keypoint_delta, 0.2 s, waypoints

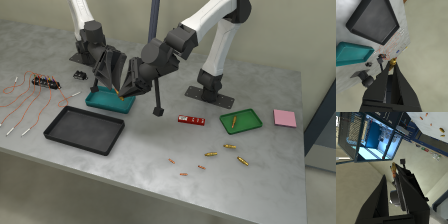R -176 572 648, 54 2 -84, 68 57 46, 27. L -143 574 613, -85 51 10, -51 -78 -36, 11. Camera 763, 0 73 69, 100 0 0

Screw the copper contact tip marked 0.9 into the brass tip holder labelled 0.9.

R498500500525486514476523485 L500500501503506501498498498
